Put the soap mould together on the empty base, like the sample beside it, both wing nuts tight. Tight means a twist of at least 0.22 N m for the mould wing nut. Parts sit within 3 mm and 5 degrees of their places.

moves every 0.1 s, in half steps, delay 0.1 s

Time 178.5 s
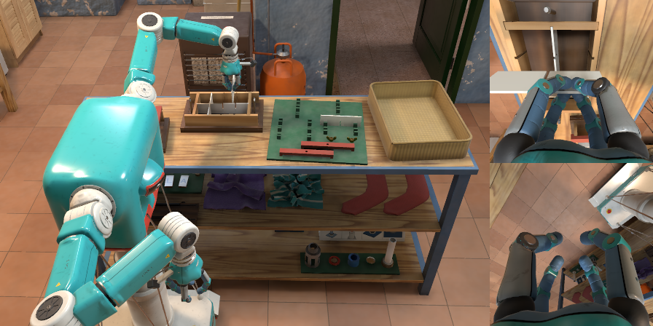C541 R448754431500600500508500600034t500476623i524500623m500524623r476500623e392716389 L474763675501600500567499425003t500508623i508500623m500492622r492500622e402699679

Li473502479m501523482r524502482
Li473502479m501523482r524502482
Li473502479m501523482r524502482
Li473502480m501523483r524502483
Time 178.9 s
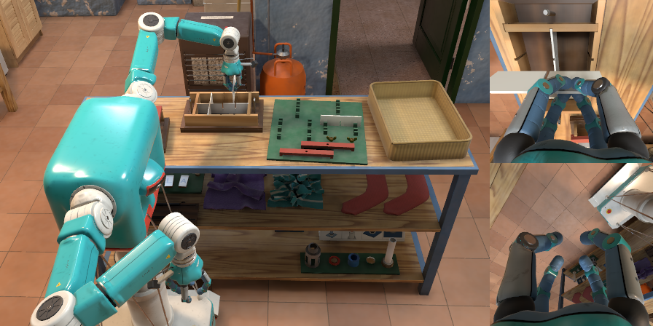C541 R448754430500600500508500600034t500476623i524500623m500524623r476500623e391716389 L474764674501600500566499425003t500508623i508500623m500492622r492500622e402699679

Li473502480m501523483r524502483
Li473502479m501523482r524502482
Li473502479m501523482r524502482
Li473502479m501523482r524502482
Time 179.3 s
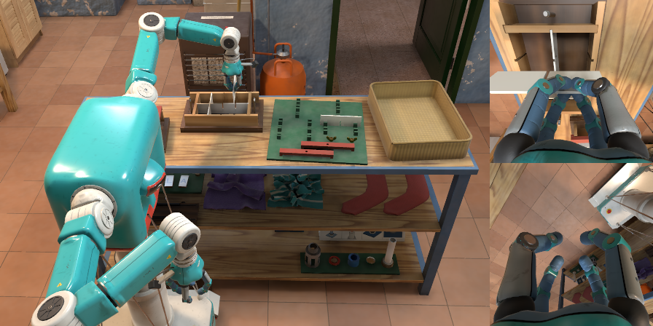C541 R448754430500600500508500600034t500476623i524500623m500524623r476500623e391716389 L475764674501600500566499425003t500508623i508500623m500492622r492500622e403699679

L498508500i473502480m501523483r524502483
L496522499501502502500i473502480m501523483r524502483
L496538499i473502480m501523483r524502483
L500546498501502502500i473502479m501523482r524502482
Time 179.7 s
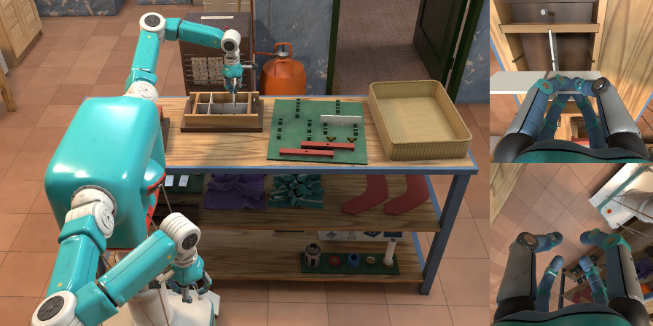C541 R448754430500600500508500600034t500476623i524500623m500524623r476500623e391716389 L475767674500600501566500425003t500508623i508500623m500492622r492500622e403699679

L500540500i473502479m501523482r524502482
L498528500i473502480m501523483r524502483
L498514500i473502480m501523483r524502483
Li473502480m501523483r524502483
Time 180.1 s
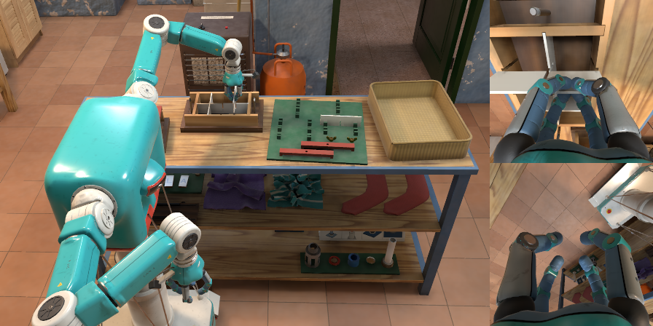C541 R448754430500600500508500600034t500476623i524500623m500524623r476500623e391716389 L475775674499600501565501424003t500508623i508500623m500492622r492500622e405702680

Li473502479m501523482r524502482
Li473502479m501523482r524503482
Li473502479m501523483r524503483
L500500500i473502479m501523483r524503483
L500504500i473503479m501523483r524503483
L500506500i473503479m501523483r524503483
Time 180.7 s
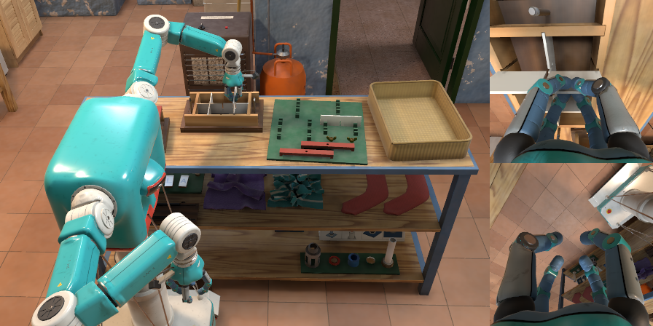C541 R448754430500600500508500600034t500476623i524500623m500524623r476500623e391716389 L475776674499600501565501424003t500508623i508500623m500492622r492500622e405702680

L500506500i473503479m501523483r524503483
L500508500i473503479m501523483r524503483
L498508500i473503479m501523483r524503483
L498504500i473503479m501523483r524503483
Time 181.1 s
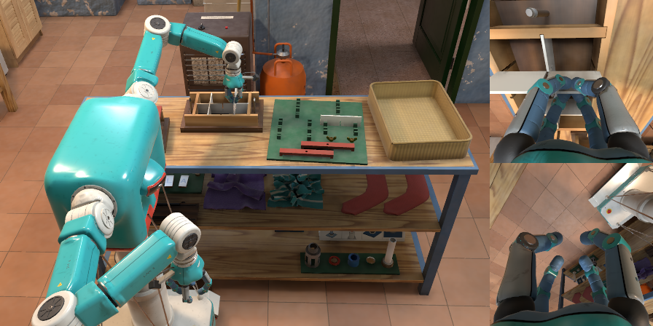C541 R448754430500600500508500600034t500476623i524500623m500524623r476500623e391716389 L475778674499600501565501424003t500508623i508500623m500492622r492500622e406702680

Li473503479m502523483r524503483
Li473503479m502523483r524503483
Li473503479m502523483r524503483
Li473503479m502523483r524503483
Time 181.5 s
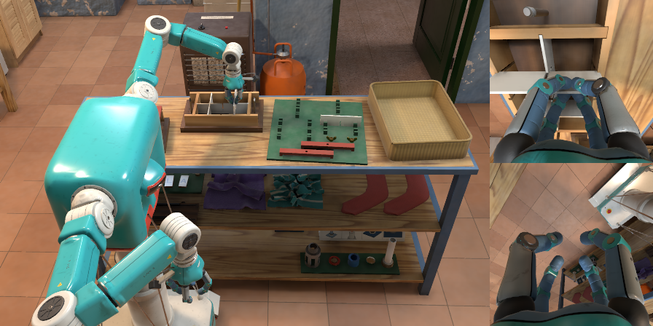C541 R448754430500600500508500600034t500476623i524500623m500524623r476500623e391716389 L475779674499600501565501424003t500508623i508500623m500492622r492500622e406703680

Li473503479m502523483r524503483
L500498500i473503479m502523483r524503483
Li473503479m502523483r524503483
Li473503479m502523483r524503483
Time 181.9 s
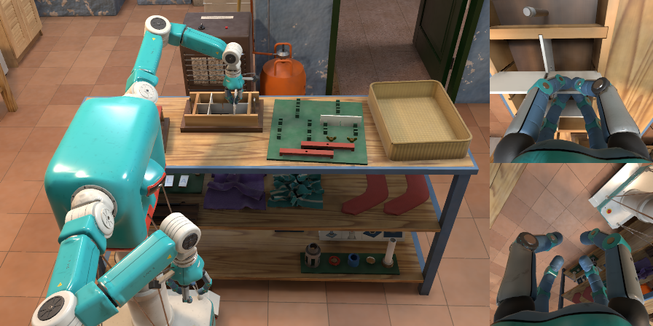C541 R448754430500600500508500600034t500476623i524500623m500524623r476500623e391716389 L475779674499600501565501424003t500508623i508500623m500492622r492500622e406703680

Li473503479m502523483r524503483
L500498500i473503479m502523483r524503483
Li473503479m502523483r524503483
L500504500i473503479m502523483r524503483
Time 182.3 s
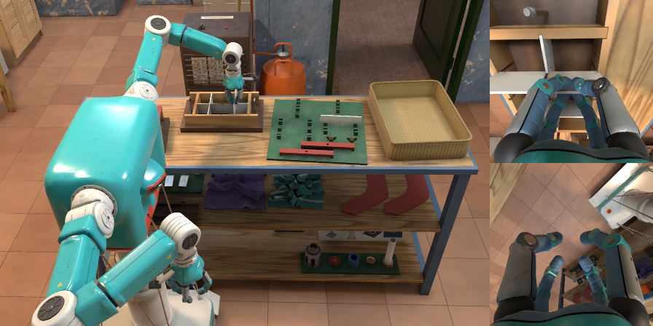C541 R448754430500600500508500600034t500476623i524500623m500524623r476500623e391716389 L475779674499600501565501424003t500508623i508500623m500492622r492500622e406703680

L500516500i473503479m502523483r524503483
L500528500i473503479m502523483r524503483
L500538500i473503479m502523483r524503483
L502538500i473503479m502523483r524503483
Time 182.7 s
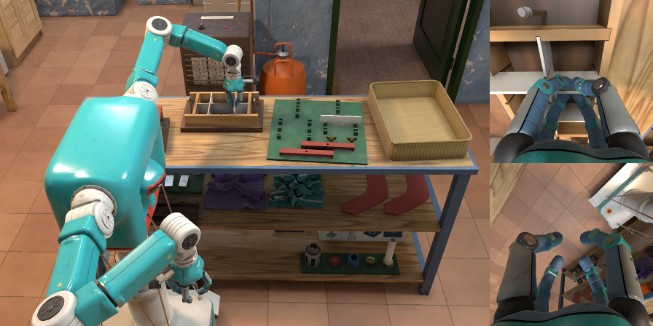C541 R448754430500600500508500600034t500476623i524500623m500524623r476500623e391716389 L475783674499600501565501424003t500508623i508500623m500492622r492500622e407704680

L502530500i473503479m502523483r524503483
L502520500t501482488i471503477m502525482r525503481
L502508500500500498500t501480486i468503473m502527478r528503478
Lt501478483i466503469m501530474r531503474
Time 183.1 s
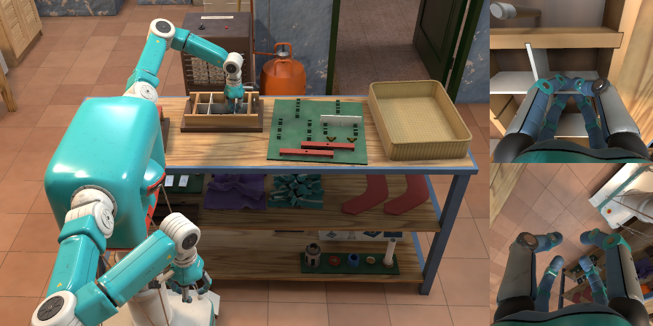C541 R448754430500600500508500600034t500476623i524500623m500524623r476500623e391716389 L475790674499600501565501424003t500508622i508500623m500492622r492500622e409706680

Lt501477482i465502467m501531472r532503472
Li465502467m501531473r532503472
Lt500486492i478502485m501519487r520502487
Lt500499499i498500499m500502499r502500499
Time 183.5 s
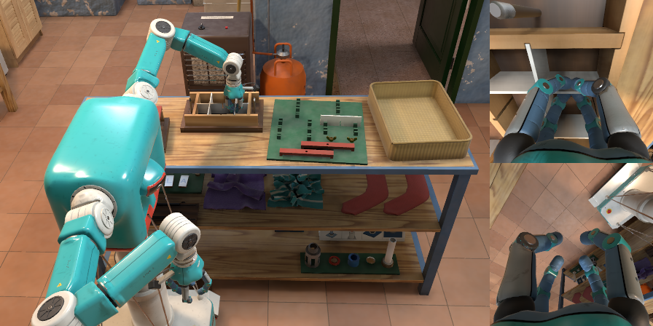C541 R448754430500600500508500600034t500476623i524500623m500524623r476500623e391716389 L475790674499600501566501424002t500508622i508500623m500492622r492500622e409706680

Lt500502500i501500500m500499500r499500500
Lt500503500i503500500m500498500r498500500
Lt500503500i503500500m500497500r497500500
Lt500507500i508500500m500493500r493500500
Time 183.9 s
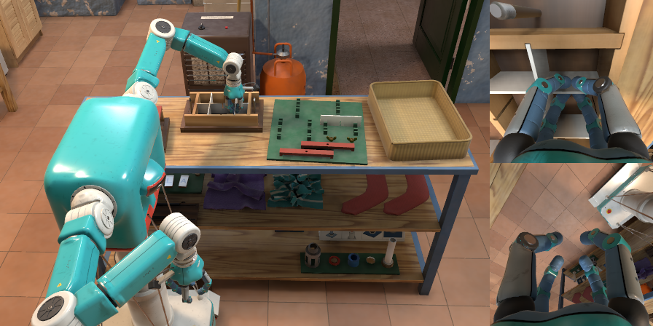C541 R448754430500600500508500600034t500476623i524500623m500524623r476500623e391716389 L475790674500600501566501424008t500511623i510500623m500489623r490500623e409706680

L500500500t500511500i512500500m500488500r488500500
Lt500508501i509500500m500488500r488500500
Li505500500m500494500r493500500
Lm500499500r499500500
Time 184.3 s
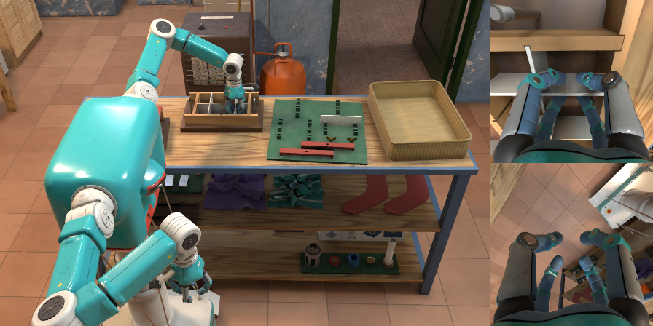C541 R449754430500600500508500600034t500476623i524500623m500524623r476500623e391716389 L475790674500600501565501424026t500520623i519500623m500480623r480500623e409706680

L500488502m500501501
L500472500
L500450500500498500500
L502426499500496500500m500501500
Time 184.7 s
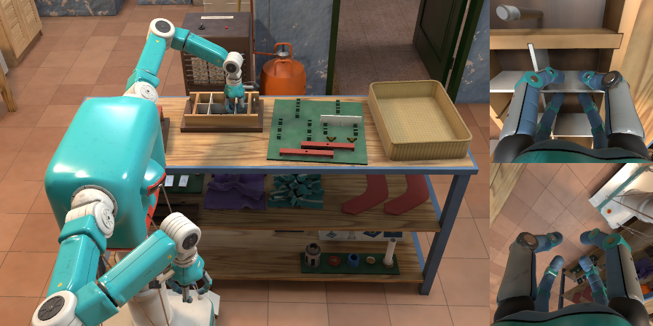C541 R449754430500600500508500600034t500476623i524500623m500524623r476500623e391716389 L475788674500600501565501424029t500521624i521500623m500478623r479500623e409705680

L514420495500486500500
L531436493500470500500
L548462489498456500500
L561482486500444500500
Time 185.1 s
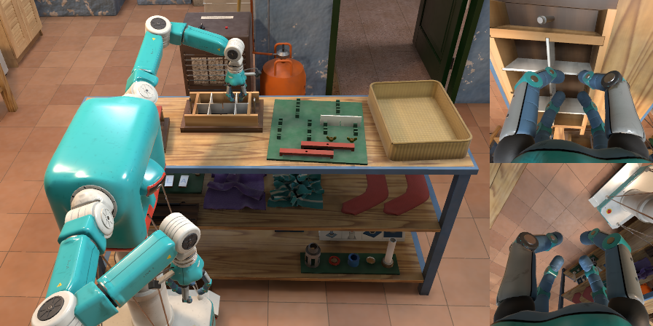C541 R448754430500600500508500600034t500476623i524500623m500524623r476500623e391716389 L478773673500600501574501433029t500521624i521500623m500479623r479500623e408703680

L567494486500436500500
L569498486500434500500
L567500486500436498500e568524484
L568500484500436498500e565518479
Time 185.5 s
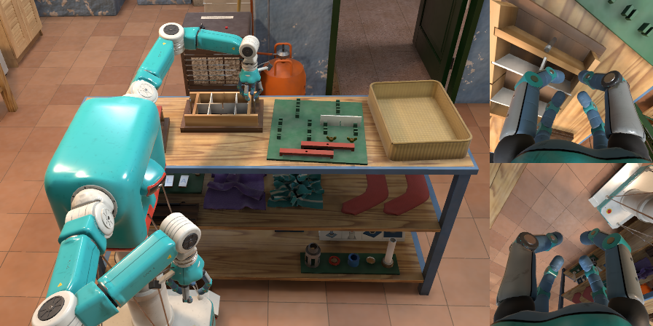C541 R449754430500600500508500600034t500476623i524500623m500524623r476500623e391716389 L493771670499600500596501472029t500521624i521500623m500479623r479500623e421711679

L568496484500434498500e568524475
L567498486500434500500
L567498486500436498500
L565500485502438499500
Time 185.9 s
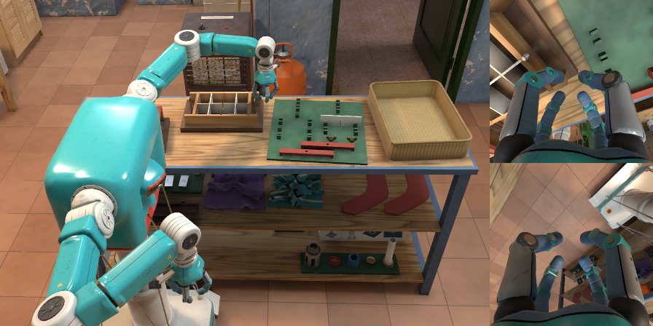C541 R449754431500600500508500600034t500476623i524500623m500524623r476500623e391716389 L510771666499600499596501527028t500521624i521500623m500479623r479500623e439717671

L555498487502446499500
L539498491500462498500
L524498496500476500500
L509498498500490500500
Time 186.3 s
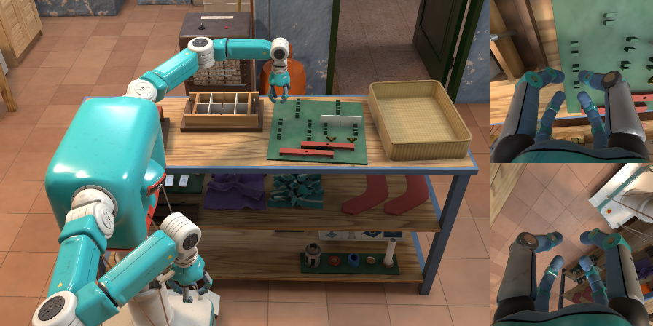C541 R449754430500600500508500600034t500476623i524500623m500524623r476500623e391716389 L520771664500600500583500556028t500521624i521500623m500479623r479500623e447719666

hold
hold
hold
B506500500
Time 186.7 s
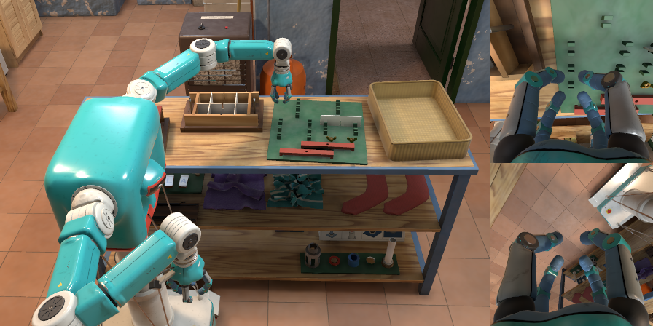C541 R449754430500600500508500600034t500476623i524500623m500524623r476500623e391716389 L521771663500600500580500560028t500521624i521500623m500479623r479500623e449719664

B519500500
B532500500
B543500500
B552500500
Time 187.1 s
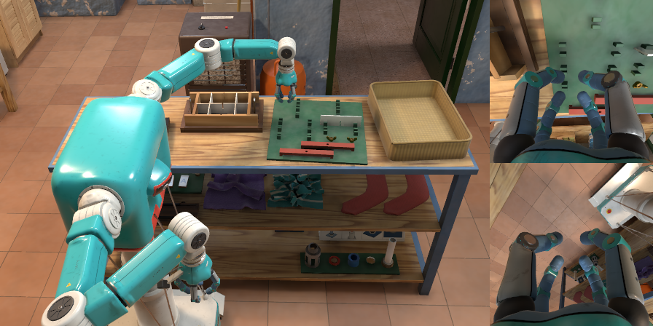C541 R456754430500600500508500600034t500476623i524500623m500524623r476500623e399716388 L528771663500600500580500560028t500521624i521500623m500479623r479500623e456719664

B558500500
B560500500
B559500500
B553500500
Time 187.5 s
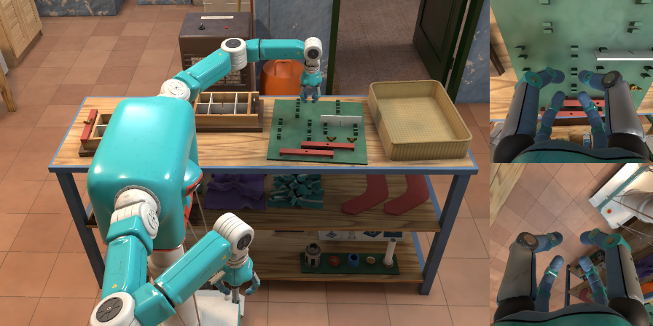C541 R481754428500600500508500600034t500476623i524500623m500524623r476500623e424716386 L553771661500600500580500560028t500521624i521500623m500479623r479500623e480719662

B543500500
B532500499
B518500499
hold
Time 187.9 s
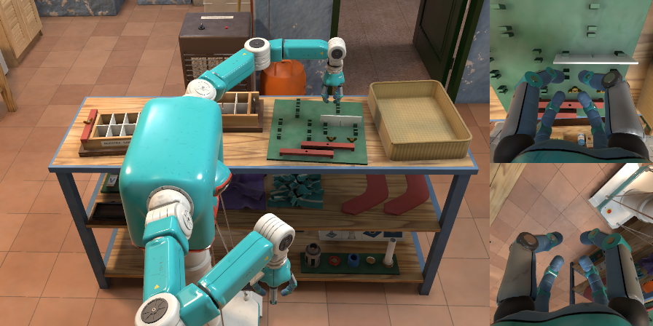C541 R501754427499600500508500600034t500476623i524500623m500524623r476500623e444716385 L573771660500600500580500560028t500521624i521500623m500479623r479500623e500719661

hold
hold
hold
hold
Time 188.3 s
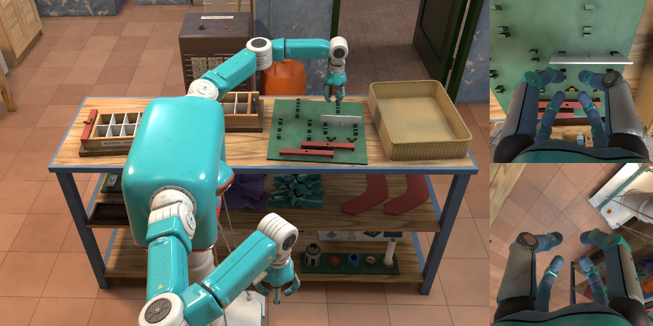C541 R501754427500600500508500600034t500476623i524500623m500524623r476500623e444716385 L573771660500600500580500560028t500521624i521500623m500479623r479500623e500719661

hold
hold
hold
hold
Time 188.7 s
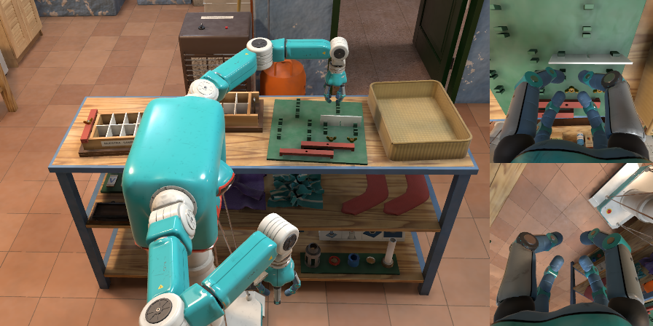C541 R501754427500600500508500600034t500476623i524500623m500524623r476500623e444716385 L573771660500600500580500560028t500521624i521500623m500479623r479500623e500719661

L498514500 B500500500
L496532499
L496556499
L496570499
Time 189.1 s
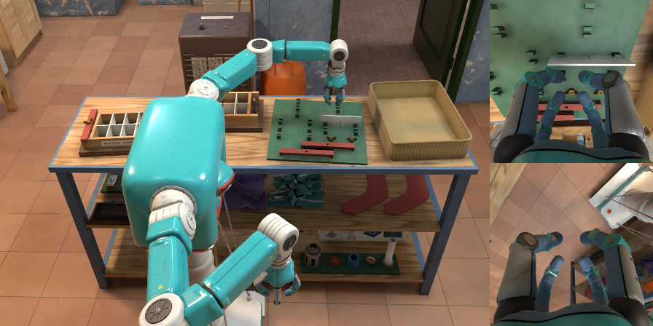C541 R501754427500600500508500600034t500476623i524500623m500524623r476500623e444716385 L573775660500600500580500560028t500521624i521500623m500479623r479500623e500721661

L496568499
L498556500
L498540500
L500526500
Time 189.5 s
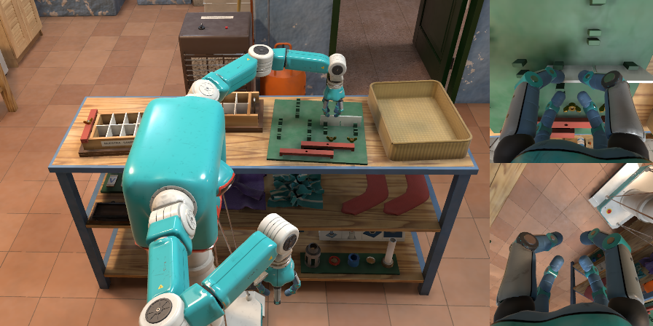C541 R501754427500600500508500600034t500476623i524500623m500524623r476500623e444716385 L573789660500600500580500560028t500521624i521500623m500479623r479500623e500727661

L500512502
hold
hold
L498496500
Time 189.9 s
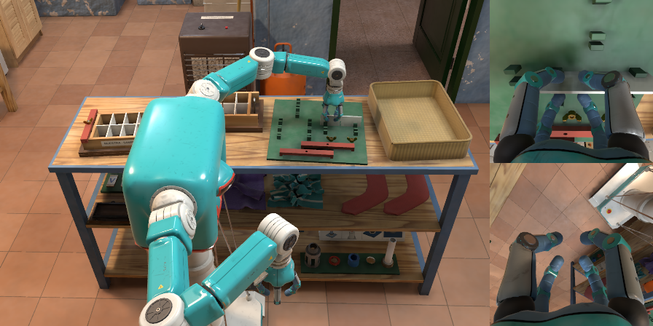C541 R501754427500600500508500600034t500476623i524500623m500524623r476500623e444716385 L573793660500600500580500560028t500521624i521500623m500479623r479500623e501729661

Lt500495500i496500500m500505500r503500501
Lt500494500i495500500m500506500r504500501
Lt500494500i495500500r505500500
Lt500494500i495500500m500506500r506500500
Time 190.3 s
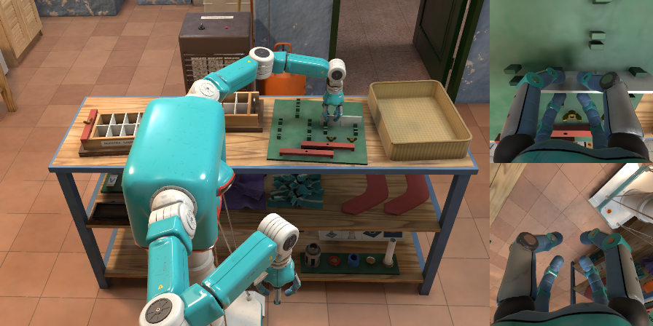C541 R501754427500600500508500600034t500476623i524500623m500524623r476500623e444716385 L573793660500600500580500560022t500517624i518500623m500482624r481500624e501729661

Lt500494500i495500500m500506500r506500500
Lt500494500i495500500m500506500r506500500
Lt500494500i495500500m500506500r506500500
Lt500498499i494500499m500503499r506500499
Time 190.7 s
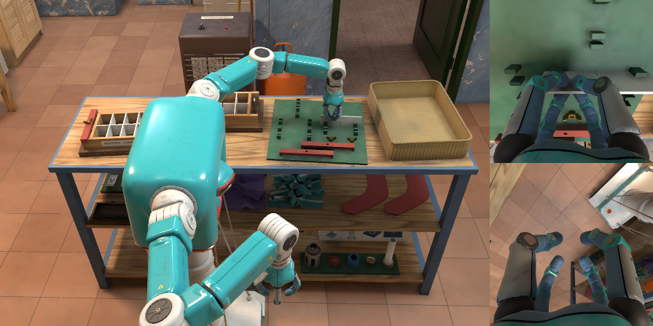C541 R501754427500600500508500600034t500476623i524500623m500524623r476500623e444716385 L573793660500600500580500560008t500510624i512500623m500488624r488500624e501729661

Li494500500m500501499r502500499
Lt500496498i498500499m500504498r503500498
Lt500486493i485500491m500518490r517500490
Lt500478486i473500479m500531478r530500479
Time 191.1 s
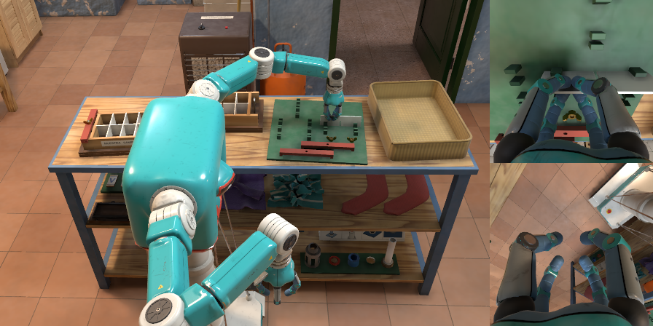C541 R501754427500600500508500600034t500476623i524500623m500524623r476500623e444716385 L573793660500600500580500560007t500509624i509500624m500489624r489500624e501729661

L498496500t500473480i467500470m500537468r536500469
L498484500i468500471m500535469r534500470
L500470500
L500458500
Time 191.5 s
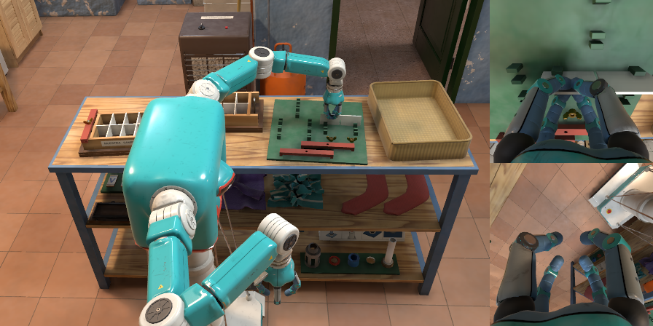C541 R501754427500600500508500600034t500476623i524500623m500524623r476500623e444716385 L573791660500600500580500560002t500507623i508500622m500492623r492500623e500728661

L498450500
L493430502500504500500
L486412507500512500500
L471410518500526500500
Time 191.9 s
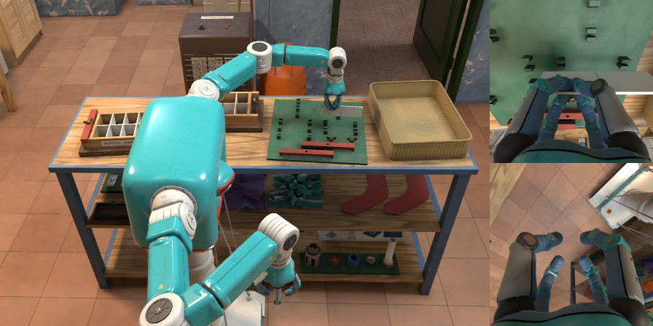C541 R501754427500600500508500600034t500476623i524500623m500524623r476500623e444716385 L572779660500600500581500558002t500507623i508500622m500492623r492500623e499723662

L454420528500542500500
L442446537500554500500
L434470542500560500500
L431486545500562500500
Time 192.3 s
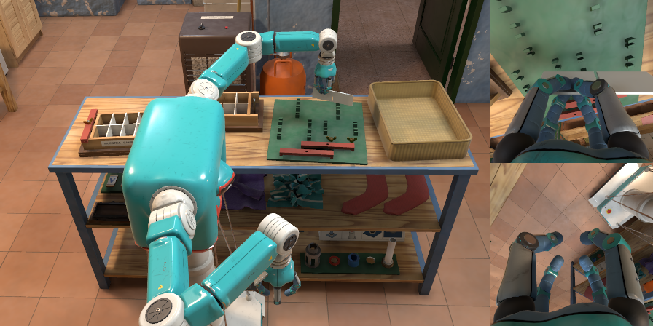C541 R501754427500600500508500600034t500476623i524500623m500524623r476500623e444716385 L562765667500600500596500529002t500507623i508500622m500492623r492500623e491715668

L431494545500564500500
L432496543500564500500
L434496544500564500500
L434496544500564500500
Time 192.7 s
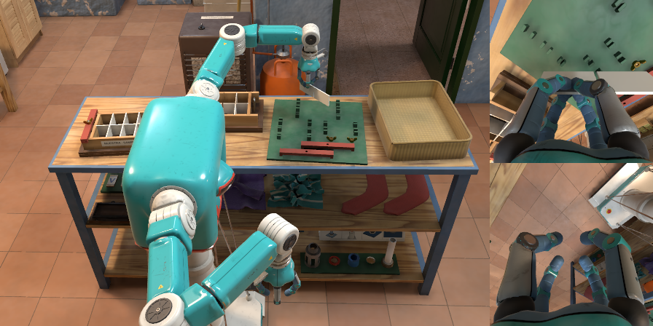C541 R501754427500600500508500600034t500476623i524500623m500524623r476500623e444716385 L545764678501600501597499476002t500507623i508500622m500492623r492500623e472709675

L432498543500564500500
L434498542500560500500
L439496539500556500500
L454496530500544500500
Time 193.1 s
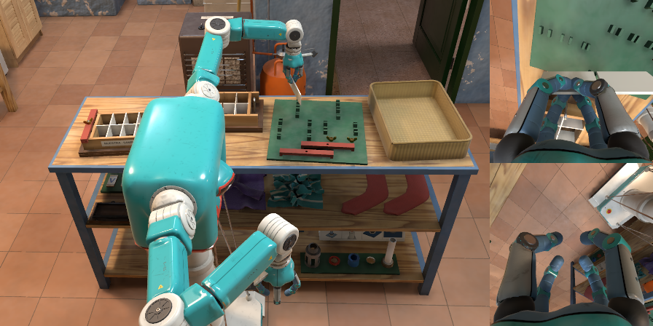C541 R501754427500600500508500600034t500476623i524500623m500524623r476500623e444716385 L533764686501600501580499440002t500507623i508500622m500492623r492500623e462704676

L471498520500530500500
L485498511500516500500
hold
hold
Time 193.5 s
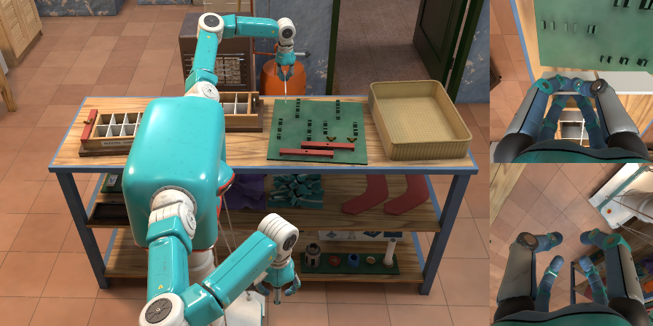C541 R501754427500600500508500600034t500476623i524500623m500524623r476500623e444716385 L527764690502600500567499425002t500507623i508500622m500492623r492500623e456701676

hold
B497500500
B489500500
B477500500
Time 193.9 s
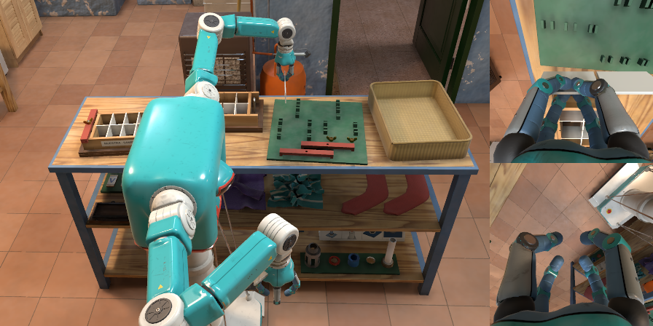C541 R500754427499600500508500600034t500476623i524500623m500524623r476500623e442716385 L526764690501600501567500426002t500507623i508500622m500492623r492500623e454701676

B465500500
B454500499
B446500499
B441500498
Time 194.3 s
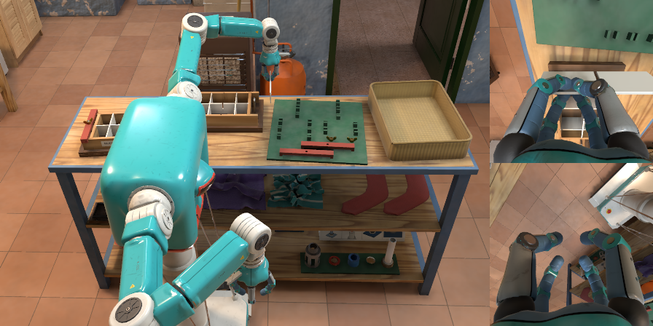C541 R483754428500600500508500600034t500476623i524500623m500524623r476500623e429716386 L510764691502600501567499426002t500507623i508500622m500492623r492500623e441700677

B437500498
B436500498
B439500497
L500498500 B444501497
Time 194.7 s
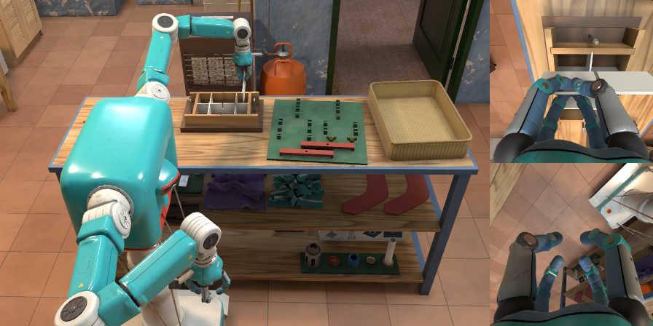C541 R453754430500600500508500600034t500476623i524500623m500524623r476500623e396716388 L479764693502600501567499426002t500507623i508500622m500492623r492500623e408701679

B452501497
B462501499
B473500500
B485500500
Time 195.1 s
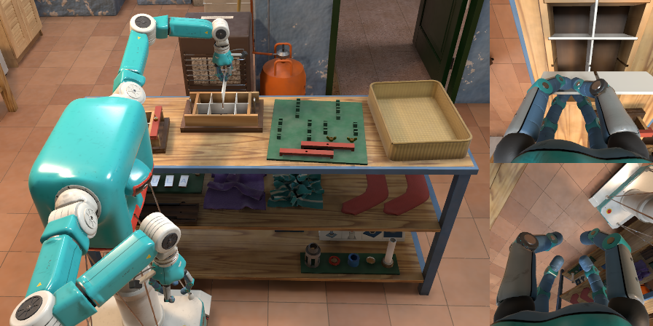C541 R436754431500600500508500600034t500476623i524500623m500524623r476500623e381716389 L464764694502600500566499425002t500507623i508500622m500492623r492500623e394700680

hold
Li468500470m499534470r533500471
hold
hold
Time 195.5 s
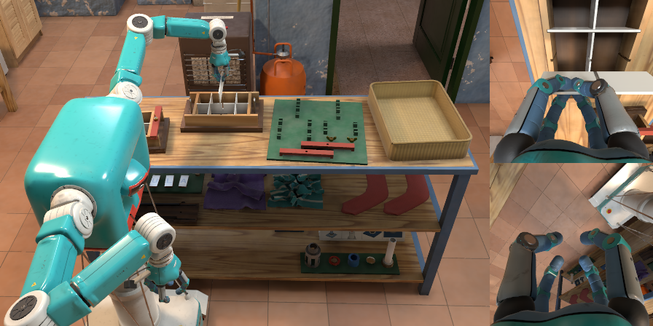C541 R435754431500600500508500600034t500476623i524500623m500524623r476500623e377716390 L462764694502600501566499425002t500507623i508500622m500492623r492500623e390700680

hold
hold
hold
hold
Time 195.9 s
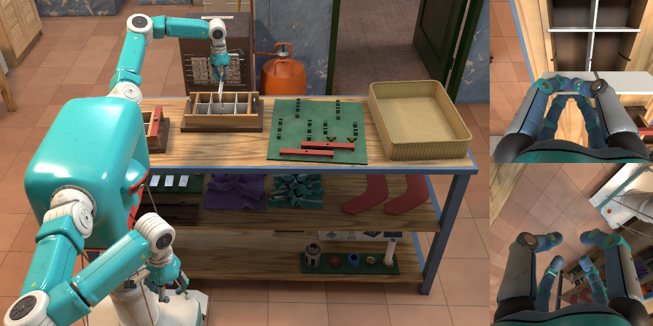C541 R435754431500600500508500600034t500476623i524500623m500524623r476500623e377716390 L462764694502600501566499425002t500507623i508500622m500492623r492500623e390700680

L498500500
L500510498500500502500
L502522499499500504500
L502538500499500504500
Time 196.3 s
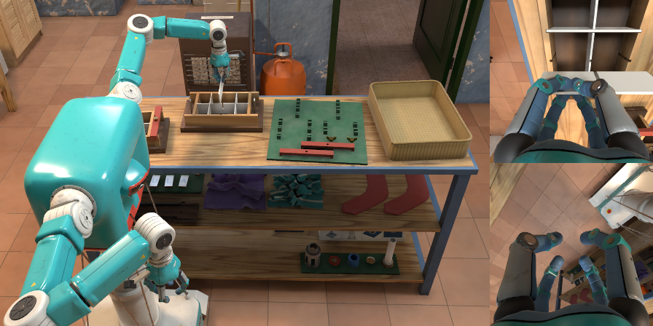C541 R435754431500600500508500600034t500476623i524500623m500524623r476500623e377716390 L463766694501600500566500425002t500507623i508500622m500492623r492500623e391701680

L500548500
L500542500500500502500
L500528498
L500512498
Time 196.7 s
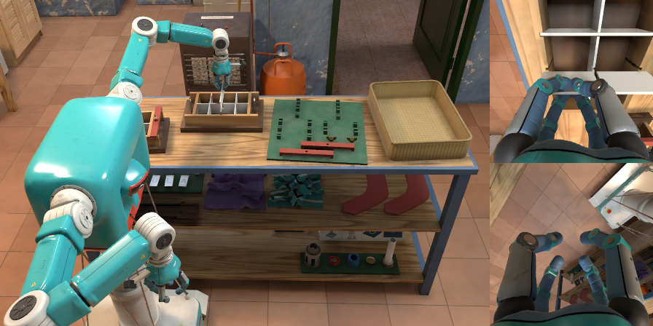C541 R435754431500600500508500600034t500476623i524500623m500524623r476500623e377716390 L463775694499600500566501425002t500507623i508500622m500492623r492500623e394704681

hold
hold
L496500501500500498500
L496502501
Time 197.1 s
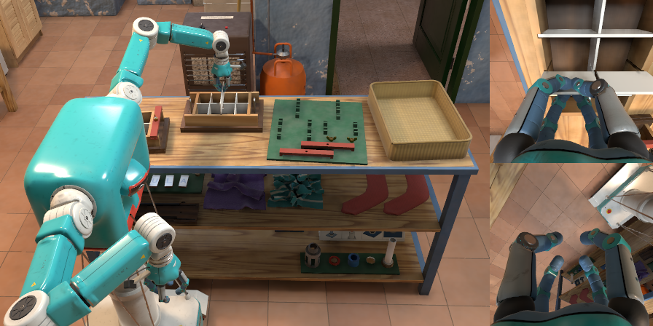C541 R435754431500600500508500600034t500476623i524500623m500524623r476500623e377716390 L463776694499600500566501425002t500507623i508500622m500492623r492500623e394704681

L498504501
L498506500
L498510500
L500508500
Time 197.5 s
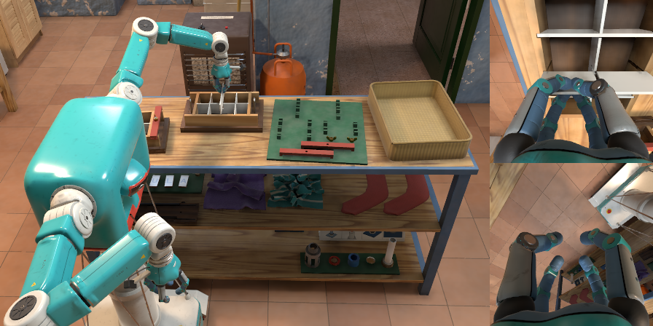C541 R435754431500600500508500600034t500476623i524500623m500524623r476500623e377716390 L462778694499600500566500425002t500507623i508500622m500492623r492500623e394704681

L500504500
hold
hold
hold
